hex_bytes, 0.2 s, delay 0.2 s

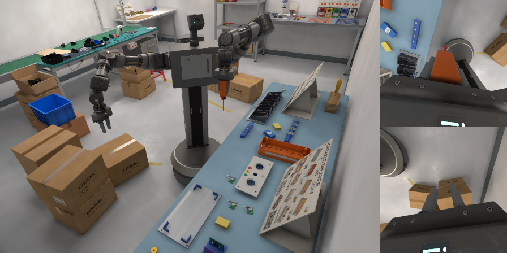R -533 771 1120, 0 100 -1, -42 -1 -91, 32. L 165 651 1305, -1 100 -1, -91 0 42, 42. Base. Camera 931, -3 57 82, 100 6 0

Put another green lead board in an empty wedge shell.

800800800800800800B5D800800800800800800B5EA9E7FF7F9
